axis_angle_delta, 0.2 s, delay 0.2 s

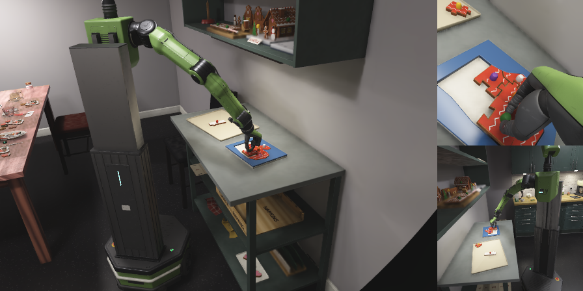R 46 -645 47, -3 13 -99, 76 -64 -11, 5, tips 15 31 124, 16 59 125, 7 44 71, -10 40 63. Base. Camera -1443 -788 835, 87 18 -45, 18 -98 -5

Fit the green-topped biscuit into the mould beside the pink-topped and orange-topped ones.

position: 0.1 0.1 -0.6; rotation: -0.70 -0.71 0.02 0.8; gripper: 0.0; thumb: 0.0 0.4 -0.1; index: 0.0 -0.3 -0.1; middle: 0.0 0.0 0.0; ring: 0.0 0.0 0.0
base: 0.0 0.0 0.0
